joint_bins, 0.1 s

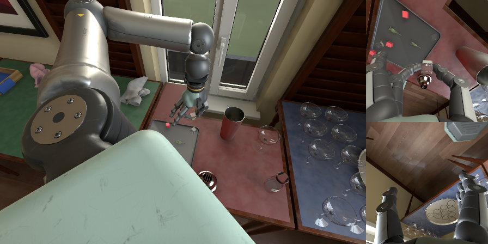R joints -11 123 0 102 -70 29 20, 424 -540 1083, 0 0 -100, 0 100 0, 126, tips 0 -75 145, 23 74 147, 0 74 147, -23 74 147. L joints 101 74 -108 122 -83 -1 -65, 401 378 939, -1 0 -100, 92 -38 -1, 19, tips 0 19 144, 23 -84 142, 0 -17 146, -23 -85 142. Torso joints 761. Base. Head 52 53. Camera 99 58 1479, 37 47 -80, 79 -62 0

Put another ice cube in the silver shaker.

128 128 128 128 128 128 128 255 128 128 128 128 128 128 128 128 128 128 128 128 139 109 112 115 139 136 132 8 128 128 128 128 128 128 128 128 128 128 127 128 128 128 128 128 128 128
